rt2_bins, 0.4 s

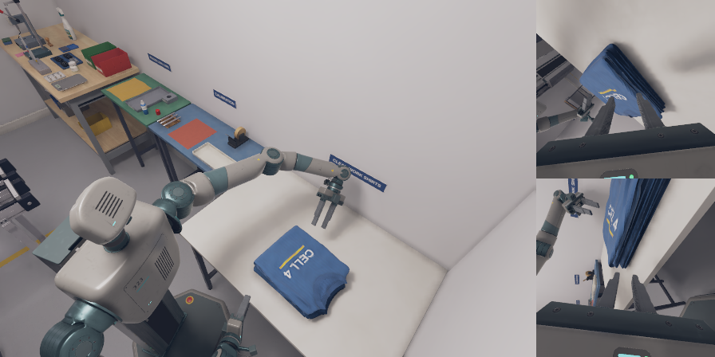R 366 120 89, -8 92 -39, 4 -39 -92, 28. L 555 541 142, -14 -74 -66, 75 36 -56, 50. Base. Camera 586 -242 1276, -23 63 -74, 94 34 0

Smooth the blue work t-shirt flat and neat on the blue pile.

0 128 128 128 128 128 128 199 133 125 123 116 159 171 162 128 128 128
